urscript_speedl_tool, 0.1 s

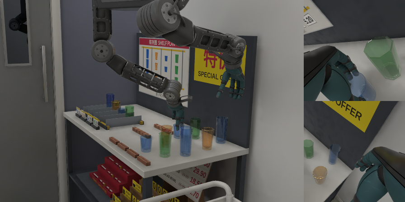R 297 249 1318, -24 97 3, 65 14 74, 96, tips 15 -12 123, 21 106 124, 4 106 125, -13 107 122. L 138 458 1599, 1 100 0, -25 0 -97, 45, tips 15 -14 124, 24 -74 125, 6 -74 125, -10 -40 63. Base. Camera 519, 0 20 98, 100 -1 0

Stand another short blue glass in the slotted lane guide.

speedl(in_tool([0.000, 0.000, 0.000, 0.00, 0.00, 0.00]), a=5) # right
rq_move(0) # right
set_thumb([0.000, 0.000, 0.000]) # right
set_index([0.000, 0.000, 0.000]) # right
set_middle([0.000, 0.000, 0.000]) # right
set_ring([0.000, 0.000, 0.000]) # right
speedl(in_tool([0.002, 0.000, -0.070, 0.00, 0.00, 0.00]), a=5) # left
rq_move(176) # left
set_thumb([0.002, -0.022, -0.002]) # left
set_index([-0.001, 0.011, -0.001]) # left
set_middle([0.004, 0.011, -0.002]) # left
set_ring([0.000, 0.000, 0.000]) # left
set_base([0.000, 0.000, 0.00])
